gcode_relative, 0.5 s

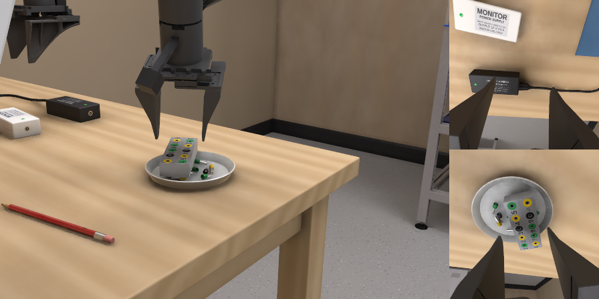R 427 -152 64, 16 18 -97, -69 72 2, 62. L 397 296 122, -1 -1 -100, -3 100 -1, 75. Camera 12 -689 264, 65 69 -32, 73 -68 1

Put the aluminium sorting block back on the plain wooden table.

T1 G91 G1 X-3.2 Y2.1 Z-5.2 A-0.1 B0.2 C0.0 S55.8
